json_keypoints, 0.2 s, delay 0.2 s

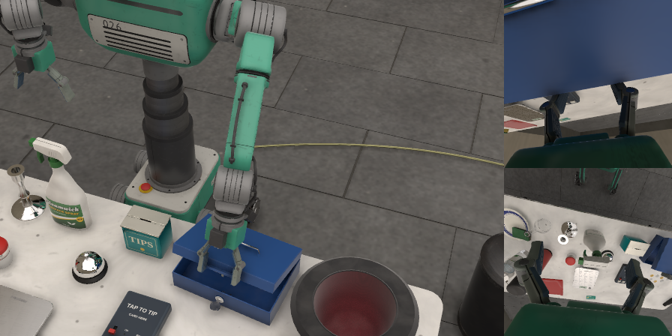R 472 -36 349, 0 0 -100, 0 100 0, 116. L 647 463 123, 37 -3 -93, 9 100 0, 68. Base. Camera 1448 850 1325, -66 -26 -71, -36 93 0
{"right": {"points": [472.8, -36.3, 468.5, 472.3, -104.5, 348.6, 472.2, 31.5, 348.4]}, "left": {"points": [603.5, 466.8, 234.3, 651.4, 507.0, 122.8, 643.2, 419.1, 122.6]}, "base": [0.0, 0.0, 0.000]}

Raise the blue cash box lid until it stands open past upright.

{"right": {"points": [472.3, -36.3, 468.8, 472.0, -104.5, 348.9, 471.9, 31.5, 348.7]}, "left": {"points": [547.1, 474.4, 264.4, 623.7, 505.8, 169.1, 615.9, 427.7, 169.4]}, "base": [-0.1, 0.0, 0.000]}
